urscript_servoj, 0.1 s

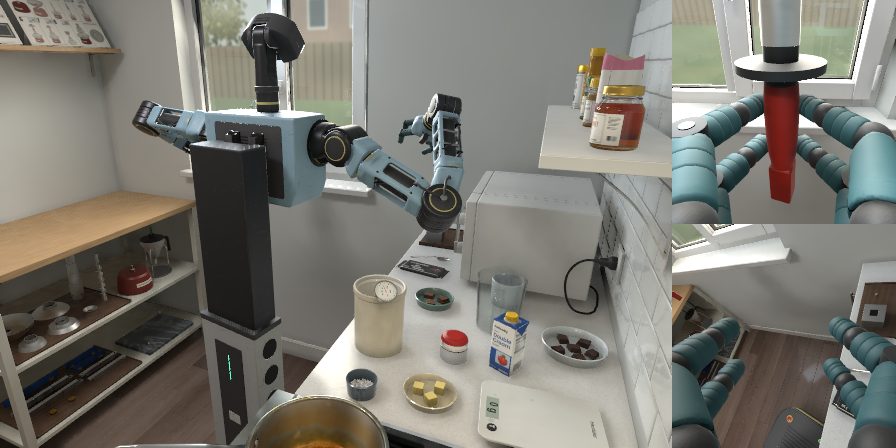R joints 0 58 34 131 100 -78 106, 429 -256 430, 58 63 -52, 47 -77 -42, 65, tips 19 -40 131, 19 41 131, -19 41 131, -19 -41 131. L joints 52 106 -90 132 -50 -53 -135, 474 446 315, 98 20 0, 20 -98 0, 19, tips 19 16 130, 19 -19 130, -19 -18 131, -19 16 131. Torso joints 887. Base. Camera -869 -854 650, 78 54 -33, 57 -82 -1
servoj([0.0045, 1.0192, 0.5850, 2.2905, 1.7435, -1.3547, 1.8473]) # right
rq_move(108) # right
set_thumb([0.019, -0.040, 0.131]) # right
set_index([0.019, 0.041, 0.131]) # right
set_middle([-0.019, 0.041, 0.131]) # right
set_ring([-0.019, -0.041, 0.131]) # right
servoj([0.9058, 1.8515, -1.5769, 2.3035, -0.8678, -0.9250, -2.3647]) # left
rq_move(213) # left
set_thumb([0.019, 0.016, 0.130]) # left
set_index([0.019, -0.019, 0.130]) # left
set_middle([-0.019, -0.018, 0.131]) # left
set_ring([-0.019, 0.016, 0.131]) # left
set_torso([0.887])
set_base([0.000, 0.000, 0.0000])

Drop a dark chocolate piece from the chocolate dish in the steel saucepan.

servoj([-0.1753, 0.9370, 0.7876, 2.3080, 1.4762, -1.4521, 2.0725]) # right
rq_move(135) # right
set_thumb([0.019, -0.032, 0.130]) # right
set_index([0.019, 0.029, 0.130]) # right
set_middle([-0.019, 0.029, 0.130]) # right
set_ring([-0.019, -0.029, 0.130]) # right
servoj([0.9056, 1.8541, -1.5776, 2.3067, -0.8682, -0.9272, -2.3651]) # left
rq_move(247) # left
set_thumb([0.019, -0.013, 0.114]) # left
set_index([0.019, 0.023, 0.102]) # left
set_middle([-0.019, 0.025, 0.101]) # left
set_ring([-0.019, -0.024, 0.103]) # left
set_base([0.000, 0.000, -0.0005])
